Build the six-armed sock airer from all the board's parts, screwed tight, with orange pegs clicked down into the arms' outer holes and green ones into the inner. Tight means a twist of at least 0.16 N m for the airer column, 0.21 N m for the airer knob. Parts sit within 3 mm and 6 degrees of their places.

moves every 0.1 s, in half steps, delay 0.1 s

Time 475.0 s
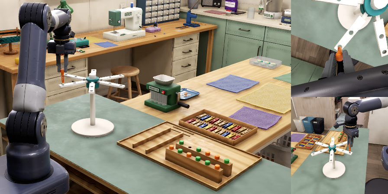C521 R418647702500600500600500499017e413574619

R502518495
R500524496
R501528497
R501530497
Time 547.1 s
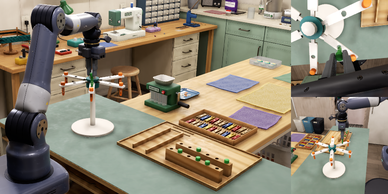C521 R450649700501600500587499450017e423576621

R501532497
R501530497
R499530498
R499528498
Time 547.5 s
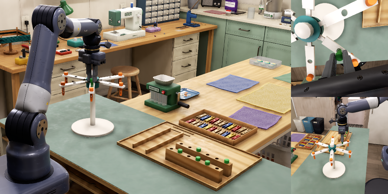C521 R450656700501600500587500450017e424576622

R501526497
R500522496
R501520497
R501528497
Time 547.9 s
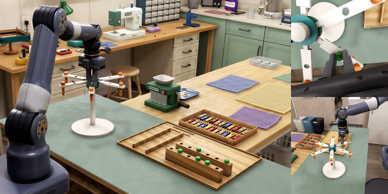C521 R450660700501600501587500450017e424577623

hold
hold
R503508496
R501494497
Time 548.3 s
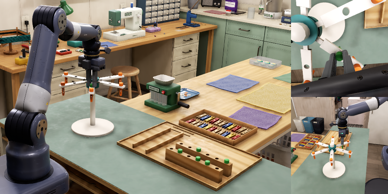C521 R450661700501600501587500450017e424577623

R500492496
hold
hold
R500498496
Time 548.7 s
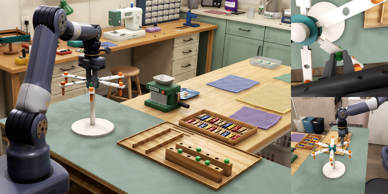C521 R450661700501600500587500450017e424577623

hold
hold
hold
R501498497
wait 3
R500498496500500500513
hold
hold
